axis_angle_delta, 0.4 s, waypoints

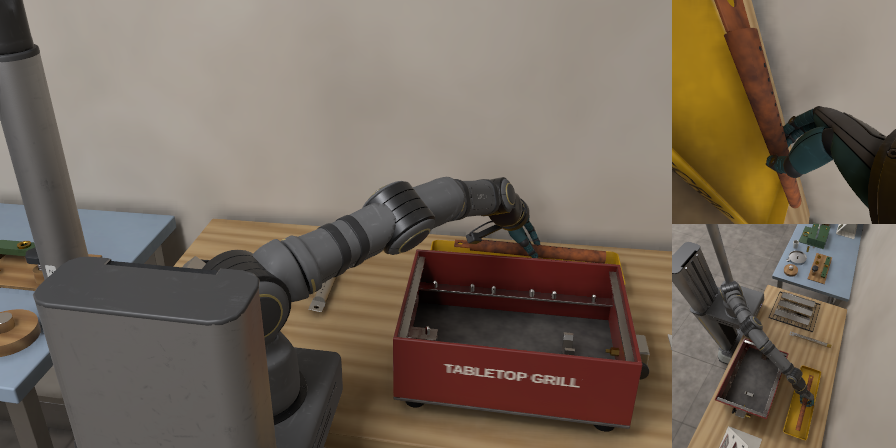R 634 -391 885, 2 -52 -85, 100 1 1, 18, tips 13 23 104, 21 53 105, 5 55 105. Base. Camera -661 -321 1621, 85 22 -47, 23 -97 -4

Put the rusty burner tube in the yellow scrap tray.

position: 0.0 0.5 -3.8; rotation: -0.96 -0.24 0.14 1.8; gripper: 0.4; thumb: 0.1 1.8 -0.6; index: -0.1 -0.7 -0.2; middle: -0.1 -1.1 -0.5
base: 0.0 0.0 0.0
